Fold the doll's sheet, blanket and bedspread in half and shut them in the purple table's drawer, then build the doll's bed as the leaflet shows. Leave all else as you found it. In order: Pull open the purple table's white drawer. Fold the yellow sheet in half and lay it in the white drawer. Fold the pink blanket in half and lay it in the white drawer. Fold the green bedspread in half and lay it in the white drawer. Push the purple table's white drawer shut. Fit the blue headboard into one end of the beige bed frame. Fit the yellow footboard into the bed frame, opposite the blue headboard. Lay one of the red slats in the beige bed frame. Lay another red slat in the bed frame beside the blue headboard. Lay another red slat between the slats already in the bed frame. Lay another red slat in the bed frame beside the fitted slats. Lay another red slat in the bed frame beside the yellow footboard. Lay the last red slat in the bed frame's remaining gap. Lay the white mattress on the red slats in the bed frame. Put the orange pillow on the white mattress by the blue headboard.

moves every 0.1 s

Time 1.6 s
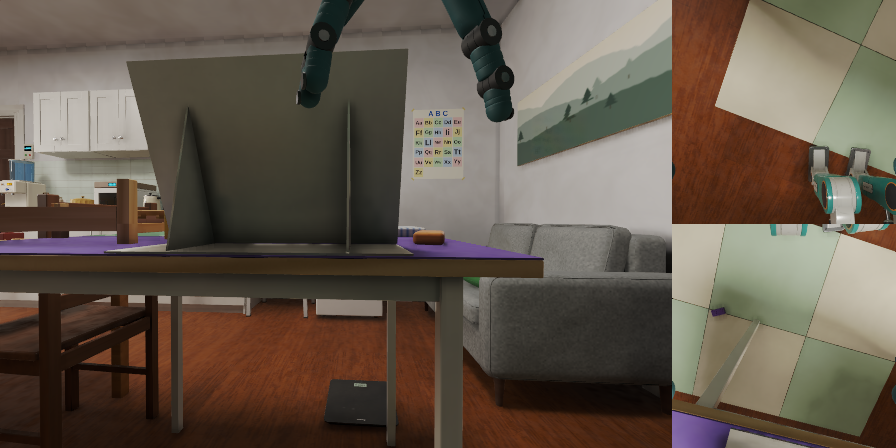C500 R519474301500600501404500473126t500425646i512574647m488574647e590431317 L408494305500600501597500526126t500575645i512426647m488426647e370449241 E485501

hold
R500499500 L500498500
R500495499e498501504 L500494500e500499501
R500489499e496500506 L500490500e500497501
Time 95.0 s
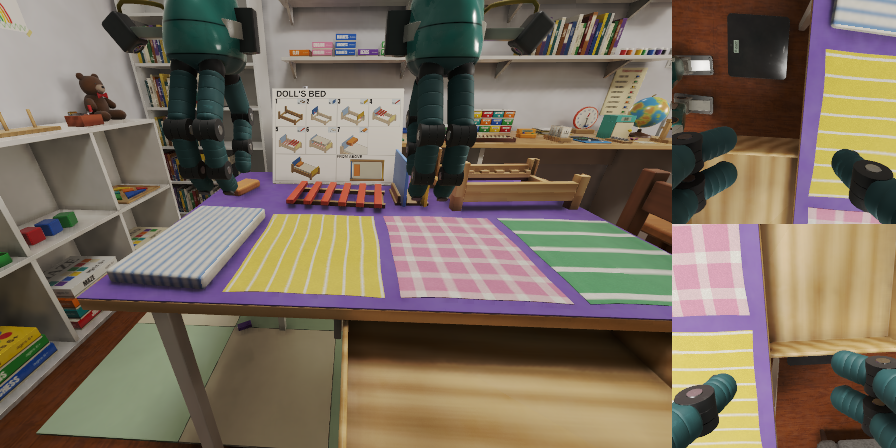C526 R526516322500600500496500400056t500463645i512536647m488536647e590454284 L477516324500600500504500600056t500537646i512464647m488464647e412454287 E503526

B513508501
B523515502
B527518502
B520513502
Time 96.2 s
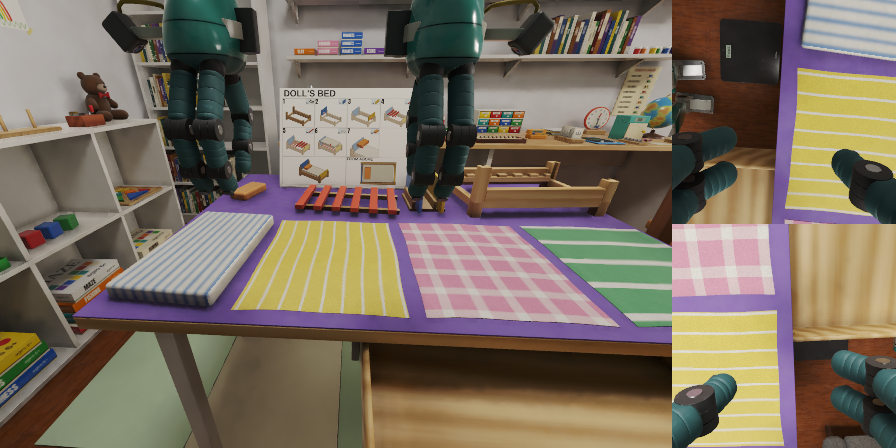C526 R526516322500600500496500400056t500463645i512536647m488536647e590454284 L477516324500600500504500600056t500537646i512464647m488464647e412454287 E503526

hold
hold
R500503500 L500503500
R500511499499500500500e503522507 L500511500499500500500e498514506
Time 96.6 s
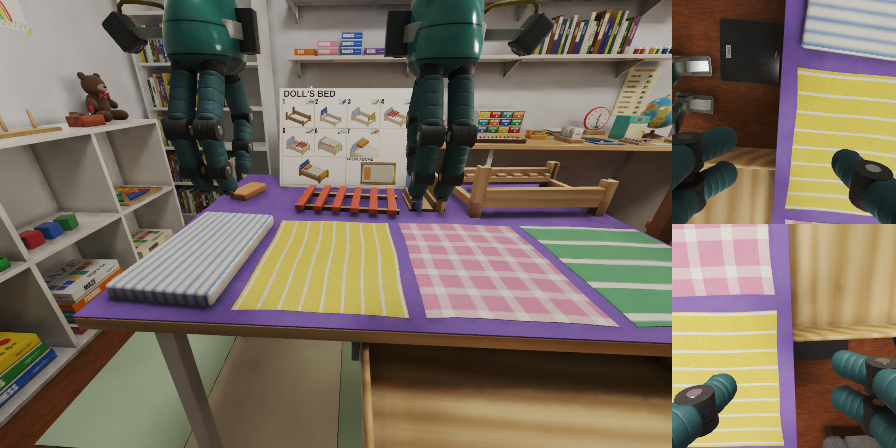C526 R526516322500600500496500400056t500463645i512536647m488536647e590454284 L477517324500600500504500600056t500537646i512464647m488464647e412454287 E503526

R500521499498500500500e506543514 L500521500498500500500e496529512
R500530500497500500500e507554518 L500529500e493540516
R500526502e507550515 L500526501500500500500e493539514
R500524500e505546512 L500524500e495537512
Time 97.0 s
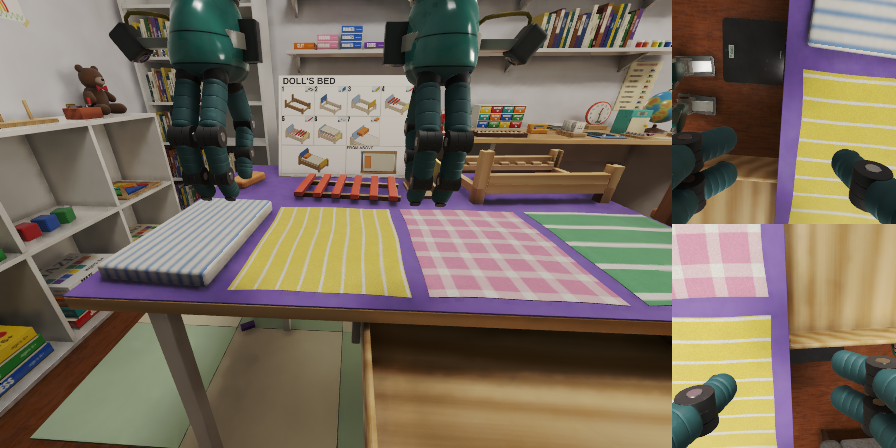C526 R526518323499600497496497400056t500463645i512536647m488536647e593464291 L477518324500600497504503600056t500537646i512464647m488464647e410459293 E503526

R500520499e503538510 L500519500e496532510
R499515499e502531509 L500514500e497528509
R499516500e501531509 L500516500e497529508
R500517500501500500500e501533508 L500517500e498530507
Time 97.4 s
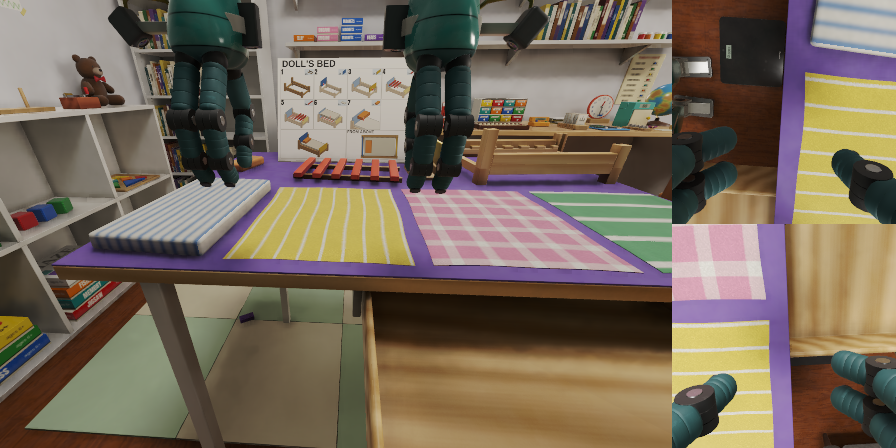C526 R526514324499600498496498400056t500463645i512536647m488536647e594468296 L477514326500600498504502600056t500537646i512464647m488464647e408461298 E503526

R500517500e500533507 L500517500501500500500e498530507
R500516500501500500500e499532507 L501516500e499530506
R500514500e498531506 L500514500501500500500e500530506
R500507500501500500500e497524505 L500508501501500500500e501524505
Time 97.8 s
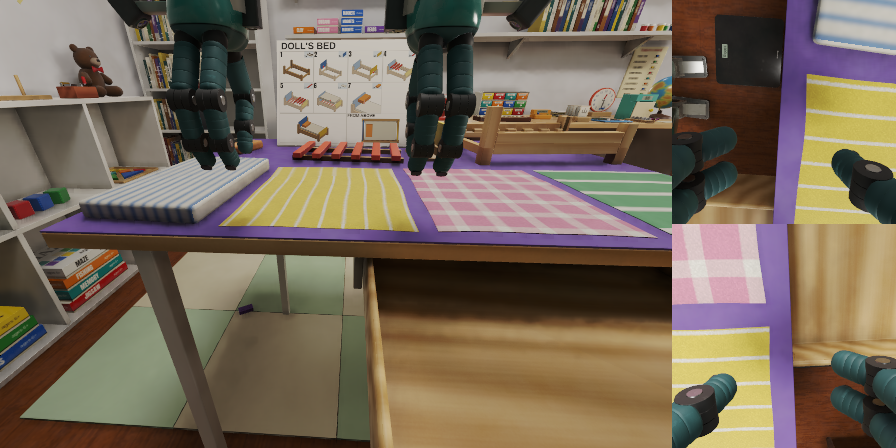C526 R526510325499600500496500400056t500463645i512536647m488536647e594471301 L477510327501600499504501600056t500537646i512464647m488464647e407463302 E503526

Re497513503 L500501500e501513503
R500500500
hold
R500502500
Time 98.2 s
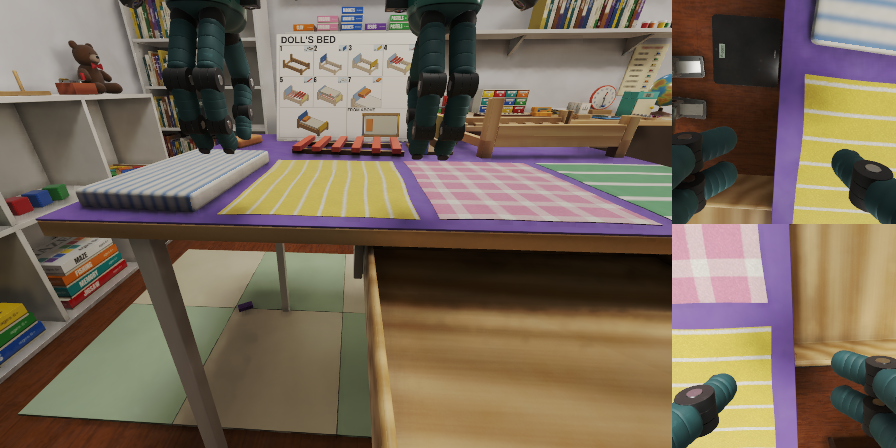C526 R526508326499600501496501400056t500463645i512536647m488536647e593471302 L477508328501600500504500600056t500537646i512464647m488464647e407463303 E503526

hold
R499502501 L500502502
R499503506 L500503506
R499505513e497493502 L501505513
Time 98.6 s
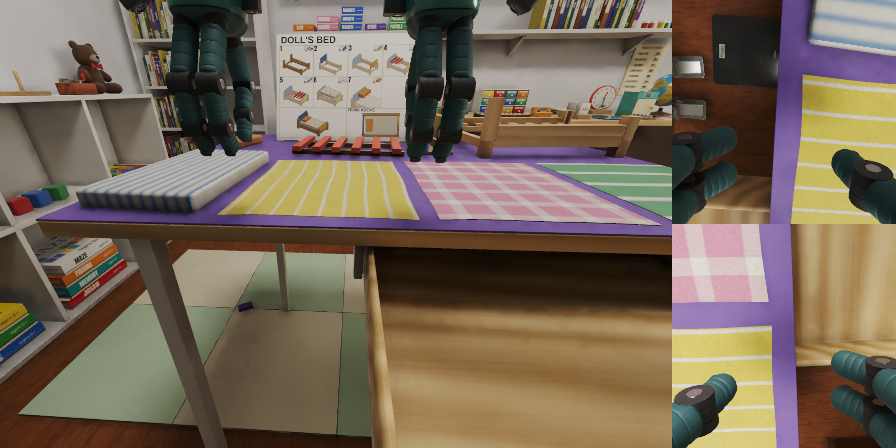C526 R526508327499600500496500400056t500463645i512536647m488536647e593472302 L477508329501600500504500600056t500537646i512464647m488464647e408464303 E503526

R499508523500500499500e494484504 L501508522
R498509530e491482505 L502510530
R497510533e487492505 L502511534
R497511534e485499505 L502511535
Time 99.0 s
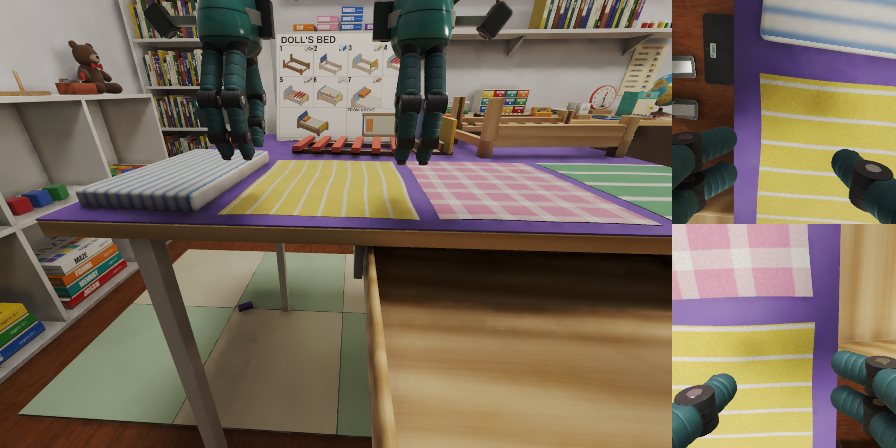C526 R524512338500600500496500400056t500463645i512536647m488536647e589466304 L478512340501600499504501600056t500537646i512464647m488464647e413465305 E503526

R497512534 L501511535501500501500
R497512534 L501511534
R497511534 L502510534
R497511534 L502511534
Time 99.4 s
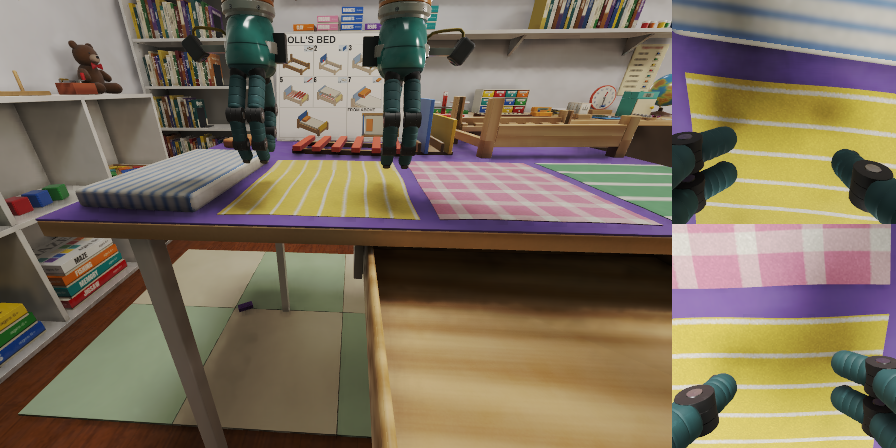C526 R523516353500600499496499400056t500463645i512536647m488536647e580467306 L478517355500600499504501600056t500537646i512464647m488464647e421467309 E503526

R497511533501500499500 L502511534
R498510529 L502510530
R498507522 L501507523
R499504514 L501504514501501500500
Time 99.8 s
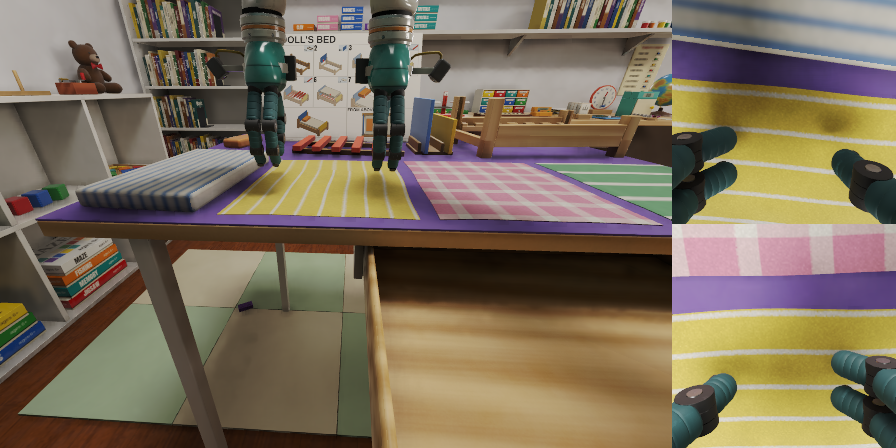C526 R522520366500600499496499400056t500463645i512536647m488536647e568467308 L479521368500600499504501600056t500537646i512464647m488464647e431467311 E503526

R499502506
hold
L500500500
hold
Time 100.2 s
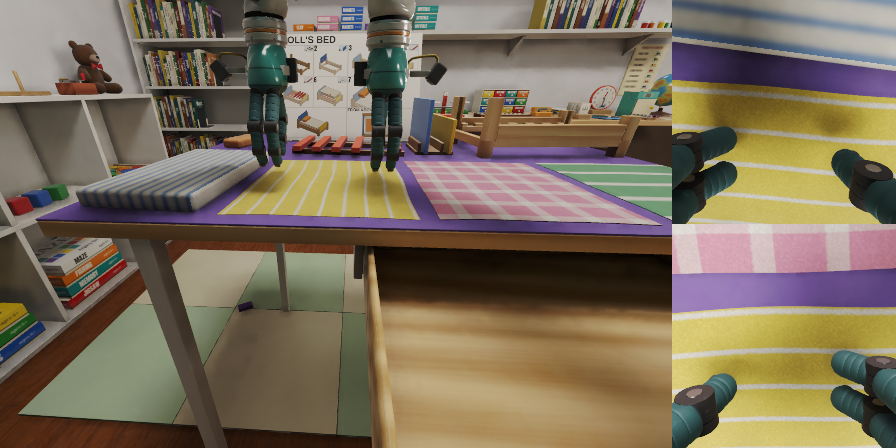C526 R521521367500600500496500400056t500463645i512536647m488536647e566467308 L479521370500600500505500600056t500537646i512464647m488464647e432467311 E503526

R500501500 L500501500
R500503500 L500503500
R500505500 L500505500
R500506500 L500506500
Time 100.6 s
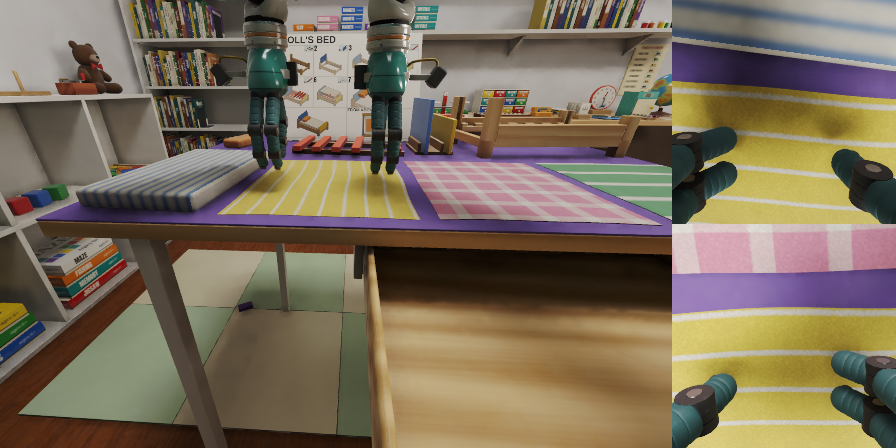C526 R521522367500600500496500400056t500463645i512536647m488536647e566468308 L479522370500600500505500600056t500537646i512464647m488464647e432468311 E503526

R500506500 L500506500
R500506500 L500506500
R501506500500501500500 L500507500
R501506500 L500507500500499500500
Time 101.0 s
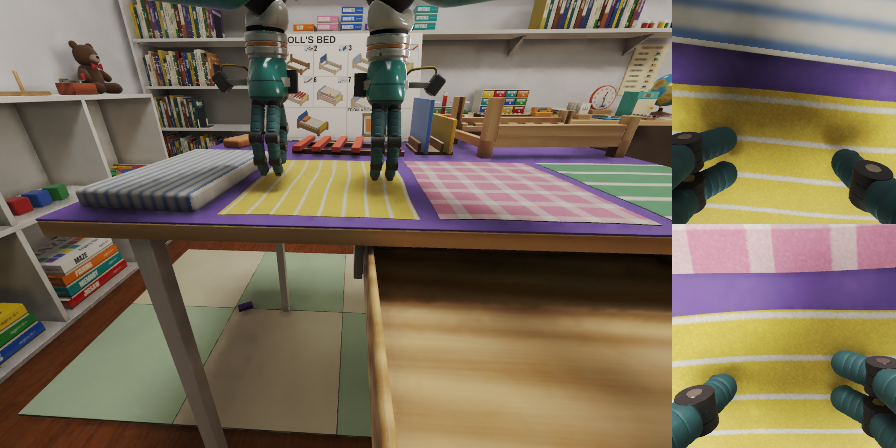C526 R522525367500600500495500400056t500463645i512536647m488536647e566469308 L479525370500600500505500600056t500537646i512464647m488464647e432469311 E503526

R500506500 L500506500
R500506500 L500505500
R500506501 L501506501
R501506501 L501506501
